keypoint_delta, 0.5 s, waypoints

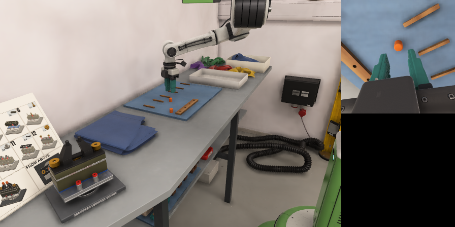R -15 464 1302, 0 100 0, -65 0 76, 33. Base. Camera 1397, -1 42 91, 100 3 0

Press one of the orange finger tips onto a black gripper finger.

R498549499498500504504500497 B499500500
